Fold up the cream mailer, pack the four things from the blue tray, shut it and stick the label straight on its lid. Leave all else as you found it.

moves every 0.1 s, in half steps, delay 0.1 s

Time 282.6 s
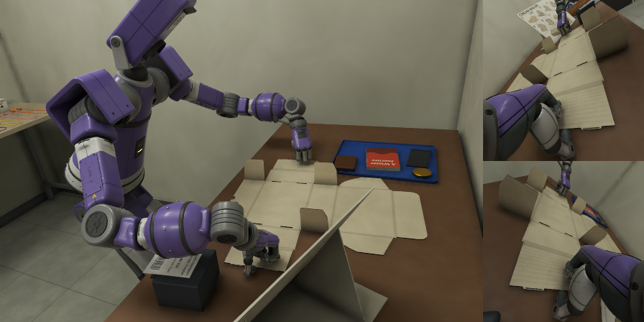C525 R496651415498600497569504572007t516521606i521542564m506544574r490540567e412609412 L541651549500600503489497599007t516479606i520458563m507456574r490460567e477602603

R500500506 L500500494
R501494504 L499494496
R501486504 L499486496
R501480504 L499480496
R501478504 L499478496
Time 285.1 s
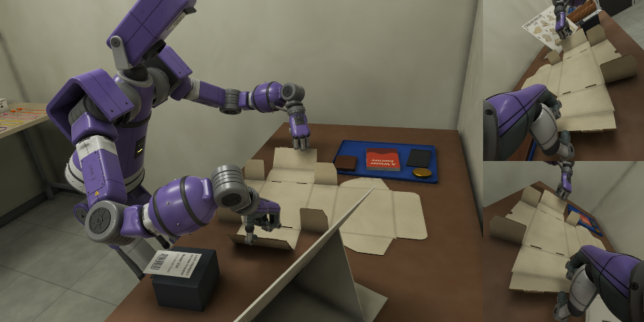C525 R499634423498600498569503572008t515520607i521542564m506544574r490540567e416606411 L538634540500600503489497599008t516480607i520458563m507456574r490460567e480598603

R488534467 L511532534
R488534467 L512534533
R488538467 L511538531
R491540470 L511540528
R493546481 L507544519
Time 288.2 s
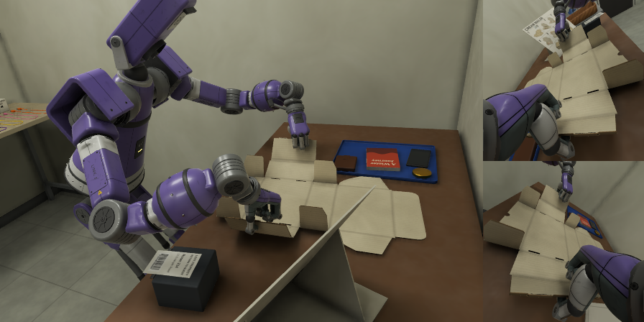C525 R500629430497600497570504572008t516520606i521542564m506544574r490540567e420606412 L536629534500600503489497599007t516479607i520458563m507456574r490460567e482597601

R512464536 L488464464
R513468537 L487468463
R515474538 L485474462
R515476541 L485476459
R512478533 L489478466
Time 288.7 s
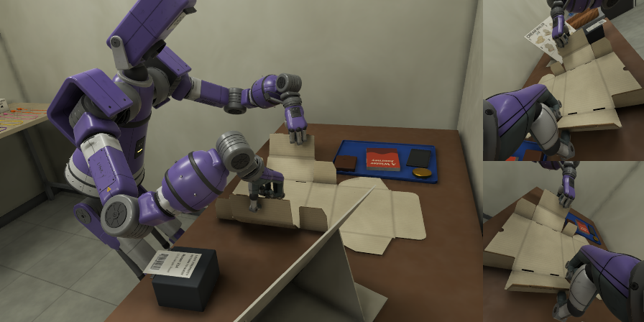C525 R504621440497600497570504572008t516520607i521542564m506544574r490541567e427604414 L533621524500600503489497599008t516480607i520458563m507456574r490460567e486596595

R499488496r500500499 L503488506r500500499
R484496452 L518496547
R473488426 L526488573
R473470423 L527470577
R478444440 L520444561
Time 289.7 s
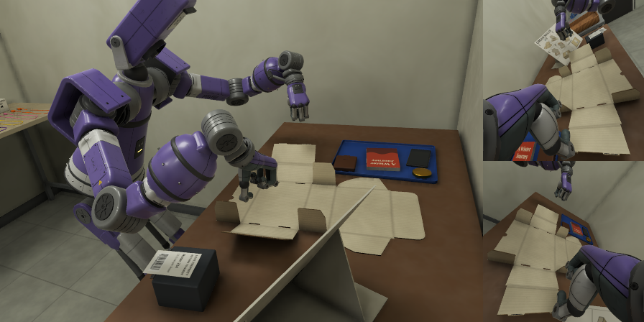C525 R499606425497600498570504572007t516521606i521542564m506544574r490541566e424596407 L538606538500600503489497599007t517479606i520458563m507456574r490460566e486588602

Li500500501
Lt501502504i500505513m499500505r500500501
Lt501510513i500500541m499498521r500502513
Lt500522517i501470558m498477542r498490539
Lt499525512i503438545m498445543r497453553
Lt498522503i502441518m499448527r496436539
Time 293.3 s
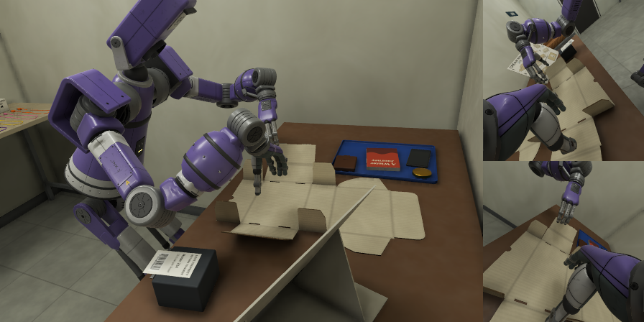C525 R507615461501600497547502588096t515488623i521605624m504606626r487607621e437603421 L512615529515599498517500599054t515487625i521418625m504417625r488415622e475594612

R521532594501480496500 L430528479496522490500t500491500i500512500m500512500r500512500
R513558565501486499500 L451532486497514494500t500492500i500505500m500505500r500506500
R507586530501492499500 L476536492499506496500t500496500i500504500m500505500r500506500
R501604507 L494536497m500502500
R500602500 L499536499t500493498i500506499m500504499
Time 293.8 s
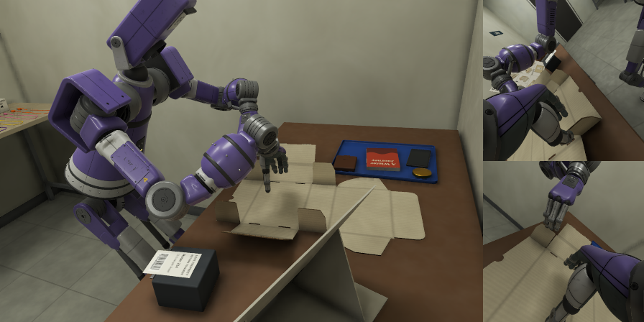C525 R511629481503600498532501595096t515488623i521605624m504606626r487607621e443609432 L497623525523597493532500595028t515474625i521432625m504431625r488430622e469597615

R499568499 L500534500t500498500i500501500m500501500
R500538500 L500532500i500499500
R500518500 L500528500
R500514500 L500526500t500501500
R499514499 L500518500
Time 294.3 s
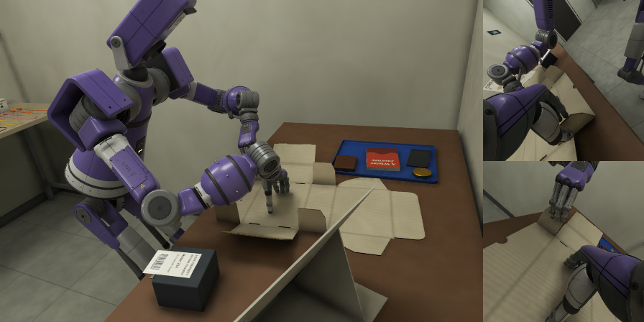C525 R511645481504600499532500595096t515488623i521605624m504606625r487607621e438614434 L497633524523597493532500595023t515472625i521434625m504434625r488433622e466600615

R499516496
R499520496
R499522496
R499526496
R497530494 L503500500
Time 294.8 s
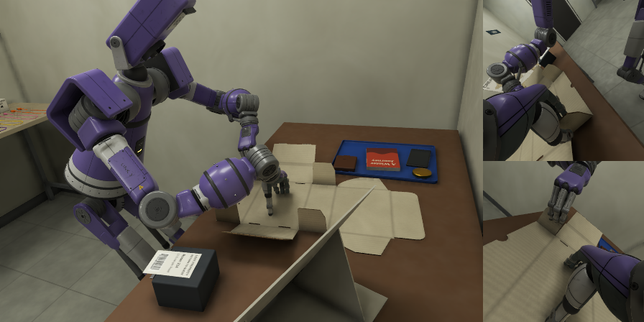C525 R511646481506600501532497595096t515487623i521605624m504607624r487607621e437615434 L497634524523597492532500595024t515473624i521434625m504434625r488433622e466600615

R497532494
Rm499499502
Rt500501500
hold
Rt500502500
Rm498498503
Rt500503501 L506500497
Rt500504501
Rt500505501 L507502499
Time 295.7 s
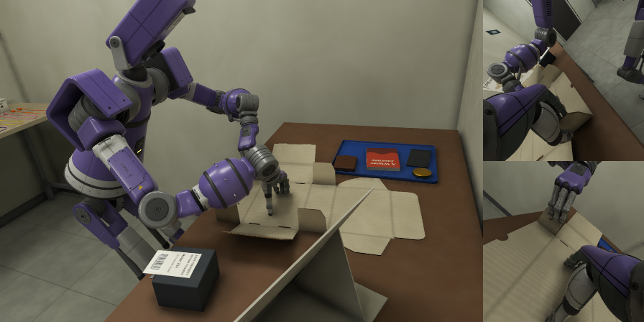C525 R511646480506600501532497595096t515487622i521606624m505608625r487607621e437615434 L497634524524597492532500595024t515473624i521434625m504434625r488433622e466600615

Rm498497502
hold
Rm498496502
Rm498495502 Lt500498500i500501500m500502500r500502500
Lt500495500i500505500m500505500r500506500
Lt500495500m500505500
Rm498494502 Lt500495500i500505500m500506500r500506500
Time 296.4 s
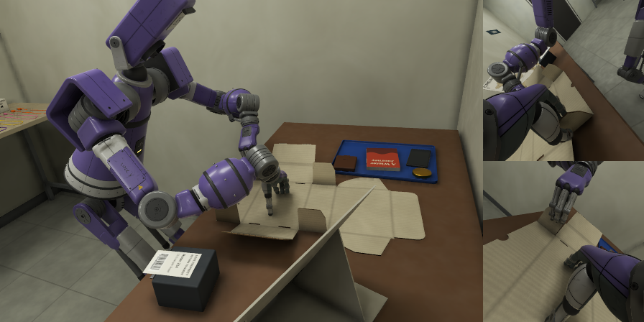C525 R511646480506600501532497595096t515488622i521606624m505608625r487607621e437615434 L497634524524597492532500595020t515471625i521435625m504436626r488435622e466600615

Lt500495500i500505500m500506500r500506500
Rm497494503 Lt500495500i500505500m500506500r500506500
Lt500495500i500505500m500506500r500506500
Rm497493503 Lt500495500i500505500m500506500r500506500
L503502500t500495500i500505500
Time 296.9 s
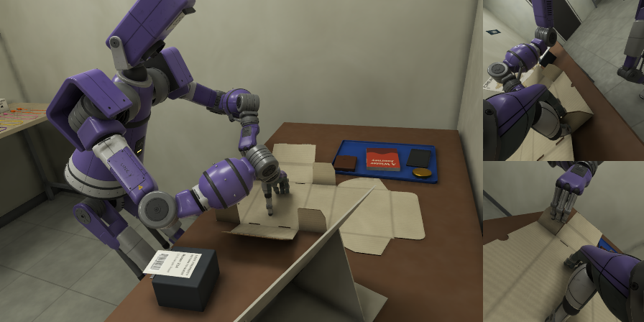C525 R511646480506600501532497595096t515488622i521606624m504608625r487607621e437615434 L497634524524597492532500595004t515463625i521443625m504445626r488445622e466600615

Lt500496499i500502500m500502499r500504499
Lt501485494i500507497m500504497
Rm498492502 Lt503474488i499512494m501507496r500504498
Lt504470485i499514493m501509495r501505498
hold
Li498515493m500510495
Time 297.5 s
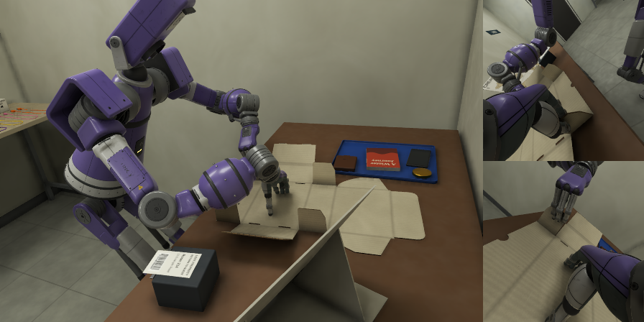C525 R511646481506600501531497595096t515487622i521606624m504608625r487607621e437615434 L497634524524597492532500595000t515460624i522448625m504448625r487449622e466600615

Rm498492503
Rm498491503
hold
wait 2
Rt499505501 L514496492504500516500
Rm498490503 L524492485508500528500
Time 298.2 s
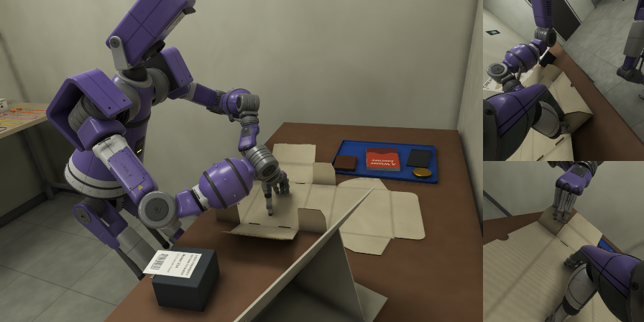C525 R511646481506600501531497595096t515488622i521606624m504608625r487607621e437615434 L497634524523597493533500595000t515460624i517448624m502448625r488449622e466600615

L531490481511498531500
Rt500505501 L534492481511498528500
L539496482507498521500
L544498482504498516500t503471486r501506497
Rm500489502 L544504485
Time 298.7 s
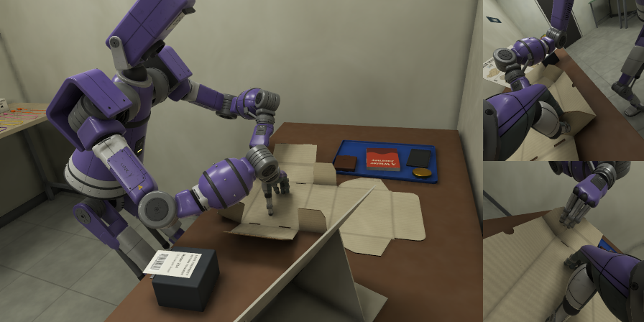C525 R511646480507600501532497595096t514488622i521606624m502607625r487607621e437615434 L503632521498600500533500594000t515460624i517449624m502448625r487448623e476603602

L543510484
L541516485
Rt501505501m502489503 L541520485
L538526485t500471486i503513494
Rt502505501m503489503 L537532487
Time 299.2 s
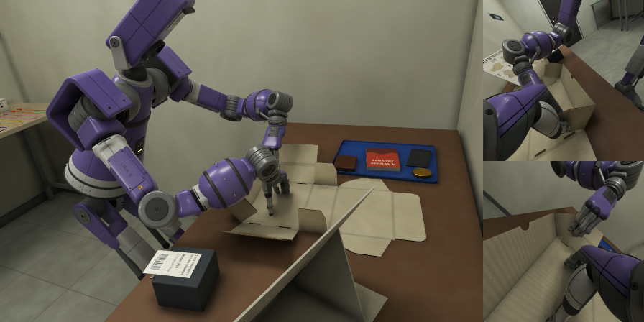C525 R511646480507600501532497595096t514487622i521606624m502607625r487607621e437615434 L512634518496600501533501595000t516461624i517449624m502448625r487448622e481603595

L531536489
Rm503488503 L524536491i499510496
L516528493
hold
hold
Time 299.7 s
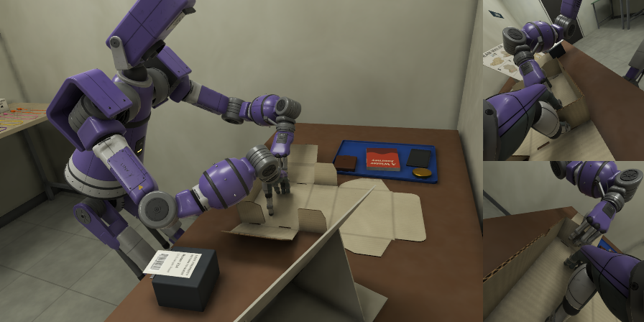C525 R512646480507600501532497595096t515488622i521606624m503607625r487607621e437615434 L518639516496600501532501595000t515460624i523448625m502448626r487448623e483604590

Rm503487503
L504510499500500500500
Lt500477490i498509497m502508496r501506497
L503508497t500491497i499503499m501503499r500502499
L503506497t500501500i500500499m500499500r500499500
Rm503486502 L501504499t500501500i500499500r500499500
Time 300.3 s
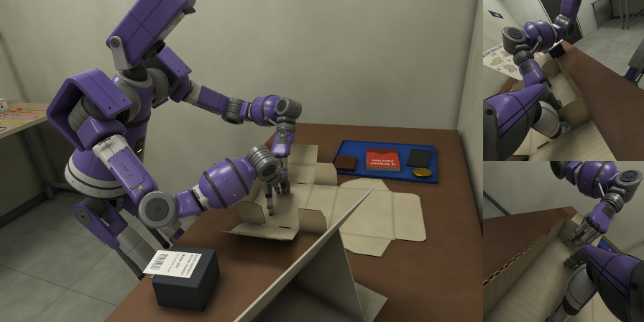C525 R512646480507600501533497594096t515487622i521606624m504607625r487607621e437615434 L518639516496600501533501594000t515461624i522448625m503448626r487448623e483604590

Lt500501500i501498500m499498500r500498500
L503502500t500501500i500498500m499498500r500497500
Rm503486503 L504494499t500505500i500494500m500492500r501493499
L501462499500500497500t500511500i499488500m501489499r501491499
L503426497500500494500t500512500i499487501m500490500r499487500
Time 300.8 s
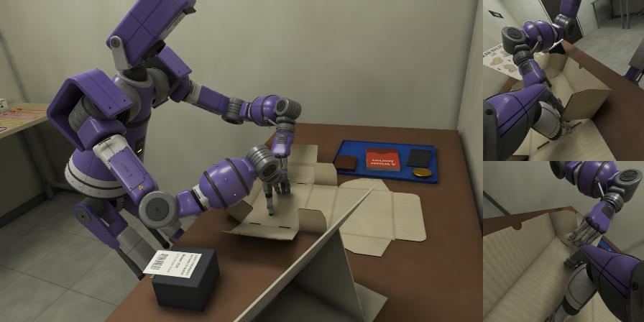C525 R512646480507600501533497594096t516487622i521606624m504607625r487607621e437615434 L518638515496600501532500595008t515465624i523443625m502442626r488442622e484603590

L513414496499500493500m501491500r500491500
Rt500505501 L526426492499500496500r500494500
Rm502485503 L554456484499500499500i499498500
L582484476500500497500m501499500
L595498472500500497500
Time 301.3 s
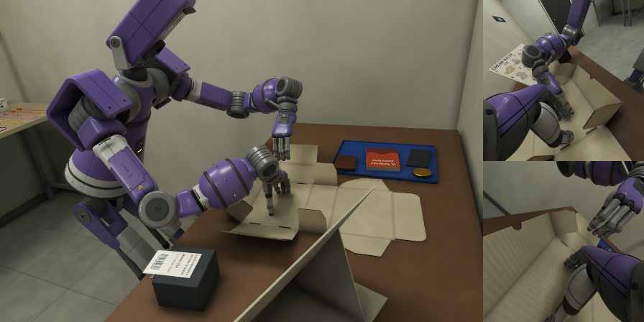C525 R512646480507600501533497594096t515487622i521606624m504607625r487607621e437615434 L524621514501600500532500595030t515476624i522431626m503431626r488431622e489597587

L598498469499500496500
Rt500505501 L595500472
L592504472
L560528481500500497500
Rm503484503 L523552492
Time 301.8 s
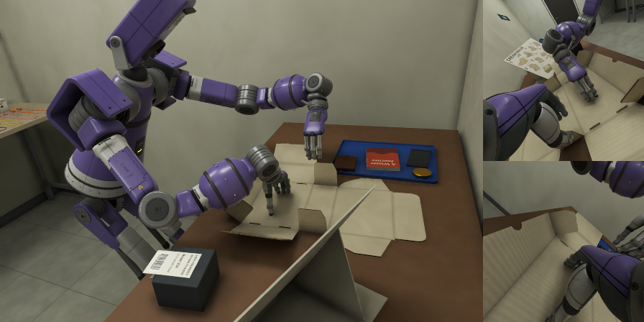C525 R512646480507600501533497594096t515487622i521606624m504607625r487607621e437615434 L548620507502600499532500595031t515476624i521431626m504430626r488430622e499587567

L506558500
Rt499505501 L503542500
L503534500
L504530499
L501522499
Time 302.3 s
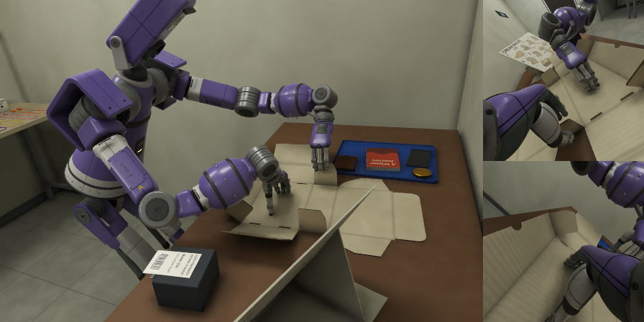C525 R512646480507600501533497594096t515487622i521606624m504607625r487607621e437615434 L551632506503600499532500595031t515476624i521431626m504430626r488430622e498589563

L501510499
hold
Rm502484503
hold
Lt500495500i500506500m500505500r500505500
Lm500506500
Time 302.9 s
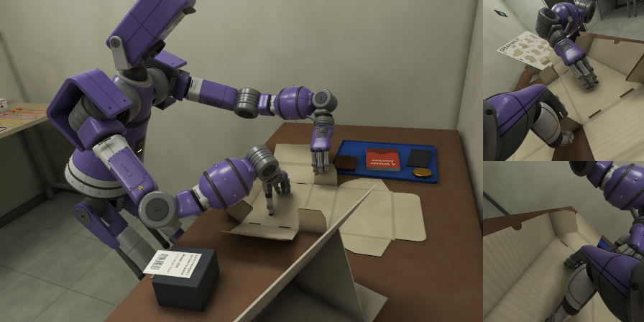C525 R512646480507600501533497594096t515487622i521606624m504607625r487607621e437615434 L551634506503600499532500595028t515475624i521432626m504432626r488431622e498590563

Rm503483503 Lt500495500i500506500m500506500r500506500
Lt500495500i500506500m500506500r500506500
Li500506500m500506500r500506500
Lt499496500i500507500m500506500r500506500
Lt499496500i500507500m500506500r500506500
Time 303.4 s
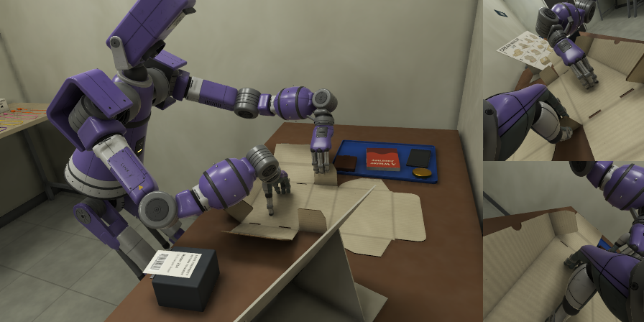C525 R512646480507600501533497594096t515487622i521606624m504607625r487607621e437615434 L551634506503600499532500595012t516468624i521441626m504441626r488440622e498590563

Lt500495500i500507500m500506500r500506500
Lt500495500i500506499m500506499r500506500
Lt500495500
Lt500496498i500505498m500501499r500505500
Lt502484494i499510496m500504498r500505499
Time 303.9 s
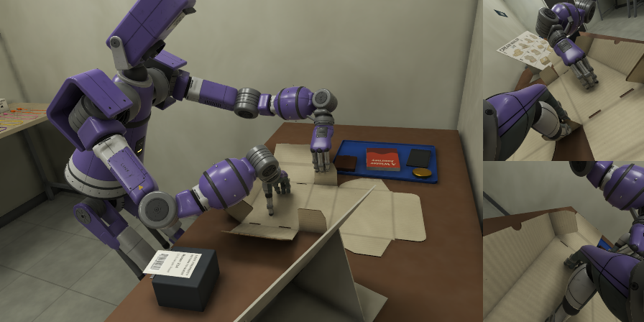C525 R512646480507600501533497594096t515487622i521606624m504607625r487607621e436615434 L551634506503600499532500595001t515464625i521448626m504448626r488448622e498590563

Lt503474488i498515493m501507496r501505498
Rt499506501 Lt504470486i498517492m501508496r501506497
hold
hold
Rt498505501 L489496500495498486500i499516493m500506497
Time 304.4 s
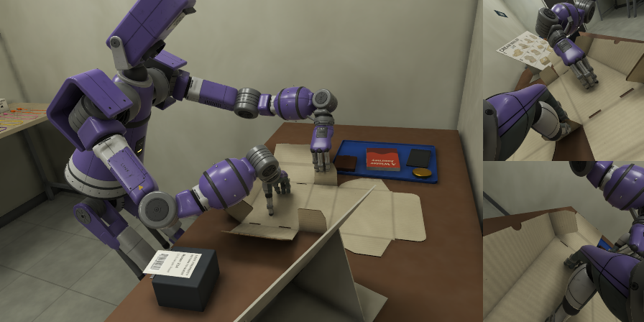C525 R512646480507600501533497594096t515487622i521606624m504607625r487607621e436615434 L551634506503600499533500594000t515463624i521450625m505449625r487450622e498590563

L474492502491498470500e470546584
L465492506488498464500
Rm502483502 L465496506485500464500
Rt498506501 L463500508487500466500
L464504509489500472500
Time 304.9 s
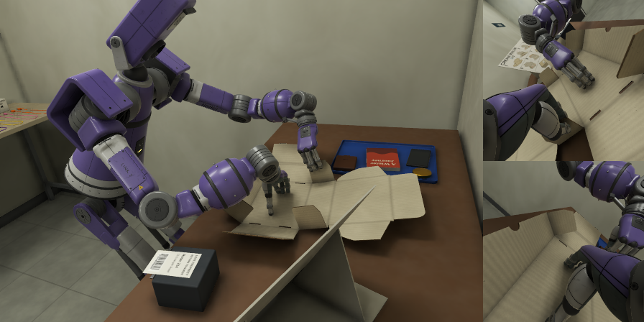C525 R512646481506600501533497595096t515486622i521606624m506607625r487607621e436615434 L545633507530595490532500595000t515462624i520450625m505449625r487450622e490599580

L463508511493500484500
L462516512497500494500
Rm498483503 L462524512
L466532511
L469540511
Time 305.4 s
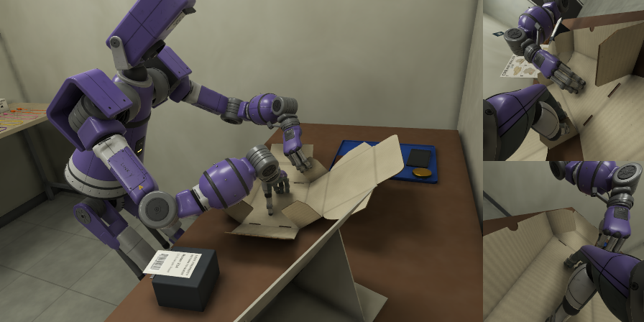C525 R511646481506600501532497595096t515487622i521606624m507607625r487607621e437615434 L537635509542590486532500595000t512462624i520450625m505450624r487450622e482605592

Rm497482503 L473546509
L477552508
Rt500505501m497482503 L483552508
Rm497482503 L493538504t507472487i499517492m500505498r501507497
Rm496482503 L500524503
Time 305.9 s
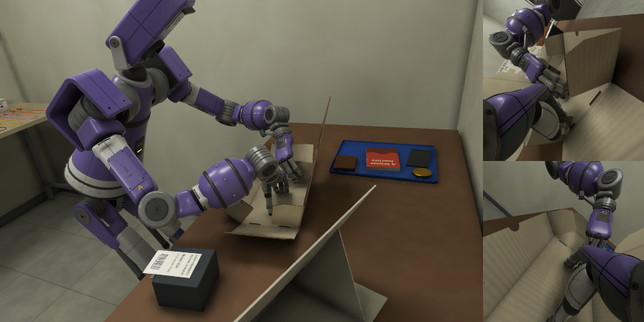C525 R511646481506600501532497595096t514487622i521606624m506607625r487607621e437615434 L530643511542590486532500595000t513462624i520450626m505449624r487450622e477608596

Rt501505501
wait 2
Rt502505501
Rm496482502
Lt508472487r502508496
Rt502505501
hold
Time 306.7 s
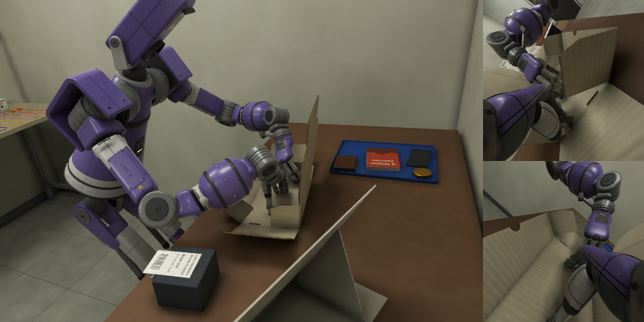C525 R511646481506600501531497595096t514487622i521606624m505606625r487607621e437615434 L530643511541590486532500595000t513462624i521450626m504449625r486451622e476608596

Rt503505502m496482503
hold
Rm497483503
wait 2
Rt504505501m498485503
hold
Rt504505501m498485503
Rm497485502
hold
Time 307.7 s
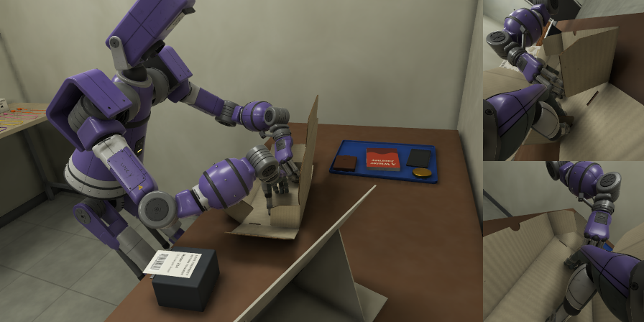C525 R511646481506600501530497595096t515487622i521606624m504605625r487607621e437615434 L530643511541590486532500595000t514462624i521450626m504449625r486451622e476608596

hold
Rm497486503
hold
Lt509472486m500504498r503509496
Rt504504501
hold
Rm497486502
hold
Rm497487502
Rt505504501
hold
hold
hold
Rm497488503
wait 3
R500490492491504508500t502513504i500497501m499491501r500496500
R499448490490502510500t501517503i500491501m500490500r500491500 Lt509472487m500503499r502509495
R495416486491500505500t498516501i500488501m502491499r500488500
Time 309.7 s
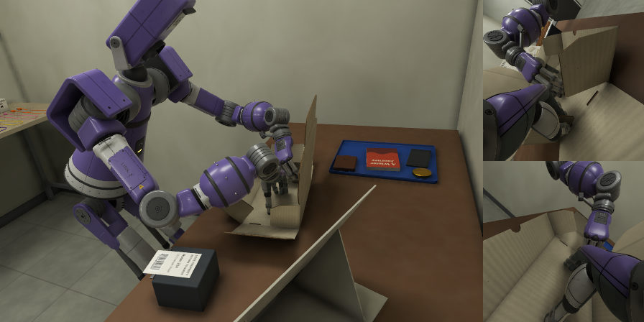C525 R511644480504600499531500595091t517495625i521603625m502599627r487604622e437614433 L530644511541590486532500595000t515461623i521449626m504449625r487452621e476608596

R479414476493500501500i500489500m501490499r500488500 Lt507473487i498519491r502506497
R461428454494500494500t499507499i500490500m500488500r500488500
R447442434496500490500t500510500i500490500m500488500r500488500
R438458430497500489500t500512500i500490500m500488500r500488500 Lt505473487r500505497
R432468432496500487500t500510500i500490500m500488500r500488500
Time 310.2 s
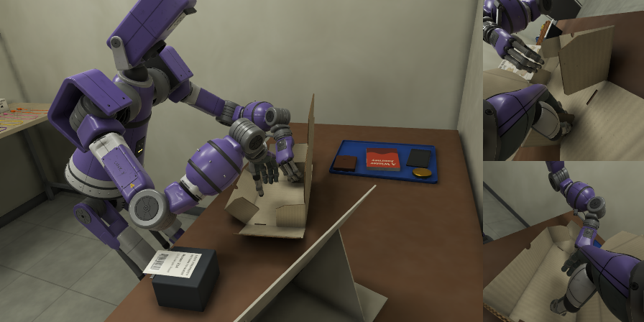C525 R502624468508599494531503595055t515513625i521584626m504582625r487584622e435608424 L531644511541590486532500595000t517461623i522449626m504450625r489453621e476608596

R422488439495500483500t500509500i500489500m500488500r500488500
R419510448495500483500t500509500i500488500m500495500r500489500e389508457
R444538465496500490500t500503500i500494500m500494500r500495500
R480558488t500504500i500494500r500496500
R499554499t501509498i500493499m500496499
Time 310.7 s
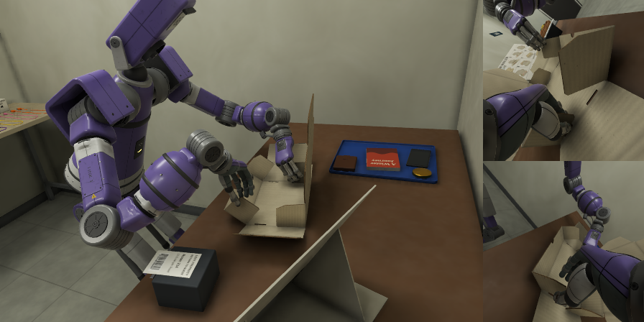C525 R485626455521597490531503595029t515525625i521570626m504569626r487569622e411609412 L530644511541590486532500595000t517461623i522449626m504450625r487453620e476608596

R500542500t500502500i500497500m500499500
R501532499
R501528501i500502500
R501518501
hold
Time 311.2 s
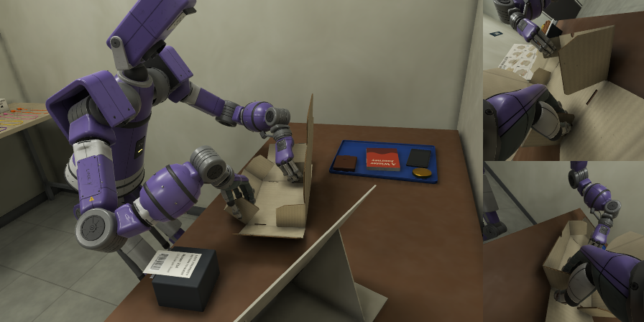C525 R486636456520597490531503595024t515528625i521566626m504567626r487567622e407612414 L530644511541590486532500595000t517461623i522449626m504450625r487453620e476608596

Lt504473488i497520491
hold
Rt500504500i500497500m500497500r500497500
Rt500506500i500495500m500494500r500495500
Rt500506500i500495500r500495500
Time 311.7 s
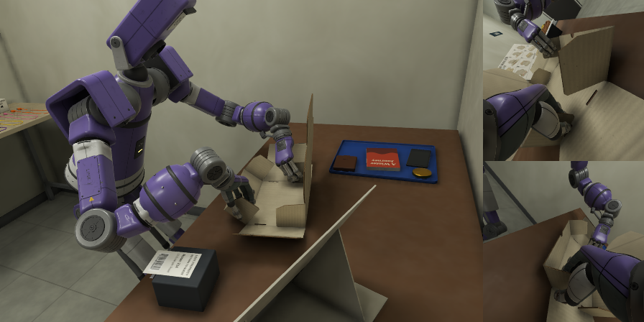C525 R485636456520597490531503595020t515529625i521565625m504565626r487565622e407612414 L530644511541590486532500595000t516461623i520448626m504449625r487452621e476608596

Rt500506500i500495500m500494500r500495500
Rt500505500i500495500m500494500r500495500
Rt500505500i500495500m500494500r500495500
Rt500505500i500494500m500494500r500495500
Rt500506500i500494500m500494500r500495500
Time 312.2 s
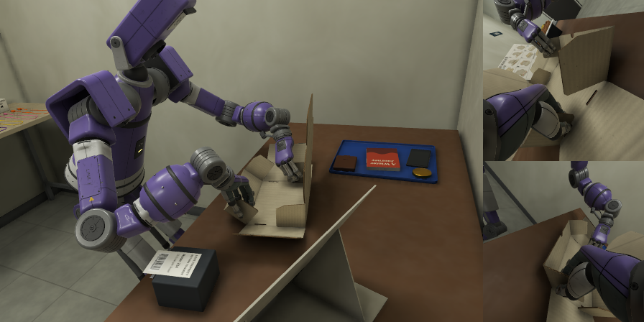C525 R485636456520597490531503595002t515538625i521556626m504555626r487556622e407612414 L530644511541590486532500595000t516461623i520448626m504449625r487452620e476608596

Rt500503499i500498499m500499499r500494500 Lt504474488i499521490
Rt501513495i500494497m500497498r500495500
Rt502524489i499488494m501494496
Rt503530485i499483492m501491495
Rt503528486r501495497
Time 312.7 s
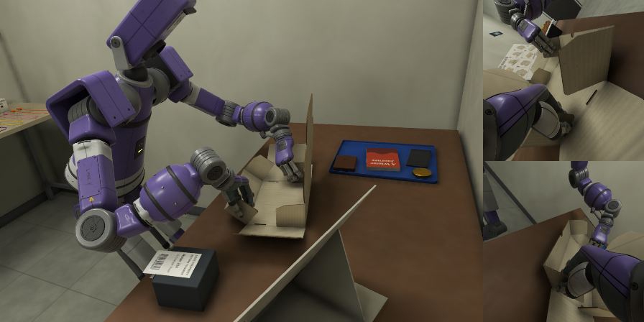C525 R486636455520597490531503595000t516541624i521555625m504553625r487551622e407612414 L530644511541590486532500595000t516461624i521448626m504449625r487452620e476608596

Rr501494497
R500496503501500499500r501495498
R503492506503498497500r501496498
R503492509 Lt503474488
R504492510501498499500
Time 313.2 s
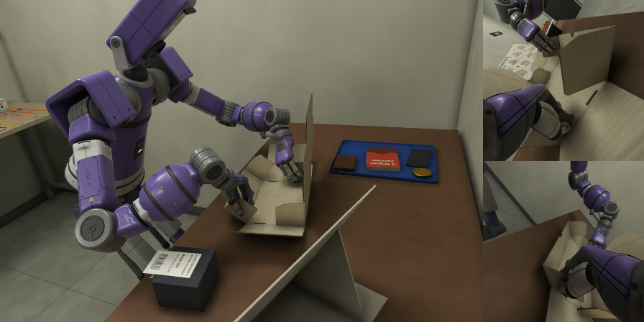C525 R486635456522597491530502595000t516541624i523554625m504553625r487550622e407612414 L530644511541590486532500595000t516461624i521448626m504449625r487453620e476608596

R505492509503498500500
R508494506504500501500
R517500500507500513500 Lt502474488r501504498
R527508496509500527500
R534512492511500531500
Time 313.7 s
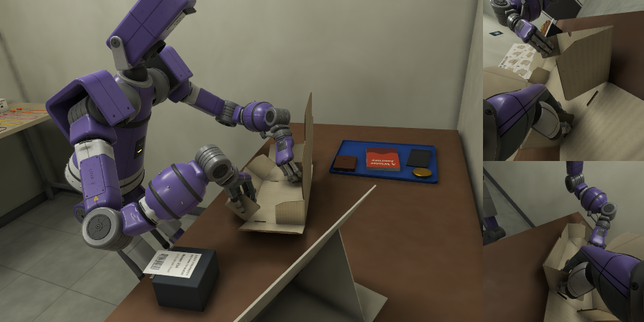C525 R488634457516599495529500596000t516541624i523554625m504553625r487551622e410612415 L531644511541590486532500595000t516461624i521448626m504450625r488453620e476608596

R536514491511502531500
R534518492508502528500 Li498522489r501502499
R534522492507500521500
R531530492504500513500i497486494m500493496r501493497
R526536492
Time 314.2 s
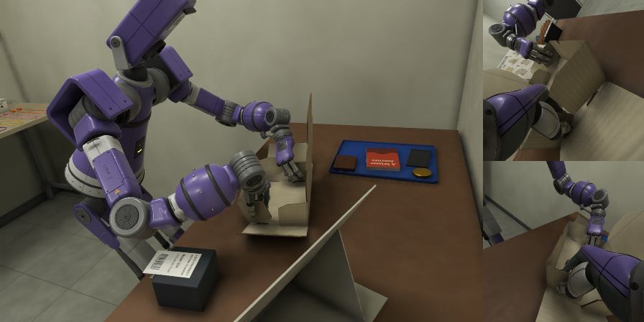C525 R495637455491600504529499596000t517541624i523553624m504553625r487551622e426610419 L531644511541590487531500595000t516461623i521448626m504450625r488453620e476608596

R516530496 Li498523489r500501500
hold
Rt501528486m501493497r502493496
hold
L496506499500500500500
R501514501499498499500 L494506500497498491500
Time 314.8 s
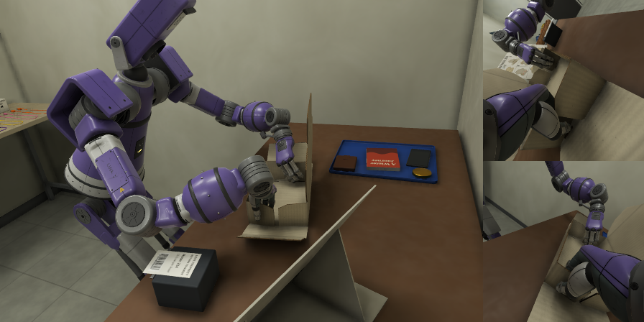C525 R498640455490599504529499596000t517541624i520553625m505552625r488551622e429609420 L531644511541590486531500595000t516461624i521448626m504450625r488453621e476608596

R501514501499496499500 L493508501495494483500
R501512501497494500500 L494508503495492477500
R501512504499494501500t500528487r500495497 L494508503493492476500t501474488m500503498r501503498
R501512504500494500500 L494508503493492476500
R500512503500494500500 L496508504495492477500
